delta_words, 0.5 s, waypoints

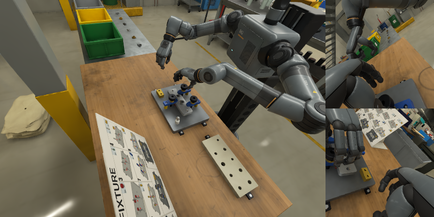R 44 494 746, 0 100 0, -51 0 -86, 24, tips 17 18 107, 26 74 109, 6 44 75, -13 40 66. L 154 513 624, -16 97 20, 60 26 -76, 57, tips 23 -10 124, 27 -83 125, 6 -84 125, -16 -84 121. Base. Camera 626, 5 76 64, 100 -7 0

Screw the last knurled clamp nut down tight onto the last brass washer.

R left 1 open 1t500500500i500500500m500501499r500500500 L right 4 down 11 near 11 tipnear 11 tipright 8 close 29t495475496i499515498m500509499r500509500
